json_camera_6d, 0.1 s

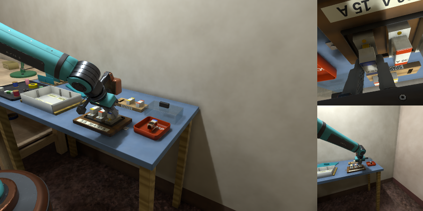R -196 31 791, 22 56 80, -89 -23 40, 21. Camera 1203, 5 -91 -41
{"arm": {"position": [-0.196, 0.031, 0.791], "rotation": [-0.410, 0.794, -0.448, -0.886, -0.230, 0.404], "gripper": 0.021}}

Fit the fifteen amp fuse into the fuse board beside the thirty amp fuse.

{"arm": {"position": [-0.198, 0.048, 0.798], "rotation": [-0.411, 0.793, -0.449, -0.886, -0.232, 0.402], "gripper": 0.000}}
